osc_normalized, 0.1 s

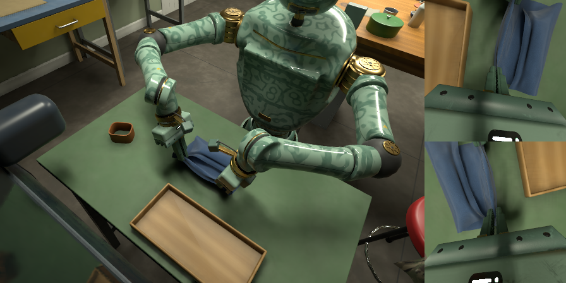R 598 -73 899, 4 34 -94, 100 -1 3, 7. L 600 73 897, 3 -34 -94, -100 -1 -3, 2. Base. Camera 936 235 1505, -55 -34 -76, -59 80 7

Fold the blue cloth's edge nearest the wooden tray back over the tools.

[-0.101, 0.003, 0.062, 0.004, -0.035, -0.001, 0.88, -0.101, 0.001, 0.062, -0.005, -0.033, 0.001, 0.98, 0.000, 0.000, 0.000]
